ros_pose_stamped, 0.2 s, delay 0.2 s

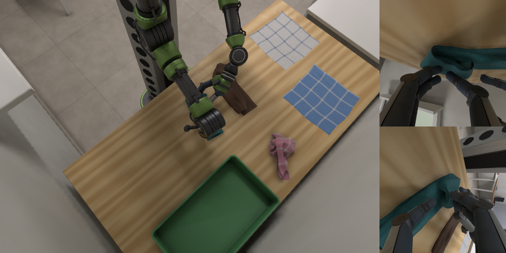R 291 -274 836, -50 54 -68, -47 49 74, 28, tips 0 -21 146, 12 20 147, -12 28 148. L 248 -198 822, -55 -53 -64, 69 -72 0, 7, tips 0 15 147, 12 -9 146, -12 -10 147. Base. Camera 441 -624 1750, -16 29 -94, 86 51 1
right_pose: {position: {x: 0.2912, y: -0.2737, z: 0.8363}, orientation: {x: 0.339, y: -0.851, z: -0.374, w: 0.147}}
right_gripper: {position: 0.0283}
right_thumb: {thumb_x: 0.0000, thumb_y: -0.0214, thumb_z: 0.1457}
right_index: {index_x: 0.0115, index_y: 0.0202, index_z: 0.1466}
right_middle: {middle_x: -0.0115, middle_y: 0.0278, middle_z: 0.1481}
left_pose: {position: {x: 0.2478, y: -0.1982, z: 0.8218}, orientation: {x: 0.842, y: 0.336, z: -0.392, w: 0.158}}
left_gripper: {position: 0.0071}
left_thumb: {thumb_x: 0.0000, thumb_y: 0.0148, thumb_z: 0.1466}
left_index: {index_x: 0.0115, index_y: -0.0092, index_z: 0.1461}
left_middle: {middle_x: -0.0115, middle_y: -0.0096, middle_z: 0.1471}
base: {forward: 0.0000, left: 0.0000, turn_left: 0.000}

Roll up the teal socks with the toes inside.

right_pose: {position: {x: 0.3065, y: -0.3046, z: 0.8681}, orientation: {x: 0.345, y: -0.875, z: -0.316, w: 0.124}}
right_gripper: {position: 0.0251}
right_thumb: {thumb_x: 0.0000, thumb_y: -0.0212, thumb_z: 0.1451}
right_index: {index_x: 0.0115, index_y: 0.0206, index_z: 0.1467}
right_middle: {middle_x: -0.0115, middle_y: 0.0206, middle_z: 0.1464}
left_pose: {position: {x: 0.2473, y: -0.1985, z: 0.8223}, orientation: {x: 0.842, y: 0.335, z: -0.392, w: 0.158}}
left_gripper: {position: 0.0031}
left_thumb: {thumb_x: 0.0000, thumb_y: 0.0108, thumb_z: 0.1456}
left_index: {index_x: 0.0115, index_y: -0.0094, index_z: 0.1470}
left_middle: {middle_x: -0.0115, middle_y: -0.0095, middle_z: 0.1471}
